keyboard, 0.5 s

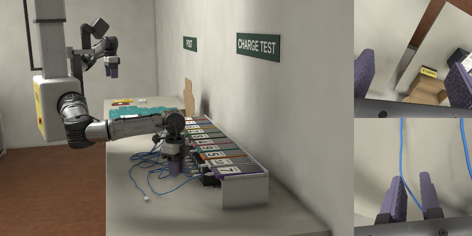R -18 492 1319, 0 100 0, 58 0 81, 21. L -368 265 2226, 0 100 0, -42 0 91, 94. Base. Camera 613, -1 23 97, 100 3 0

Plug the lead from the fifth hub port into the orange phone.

R> a54 f20 w18 e20
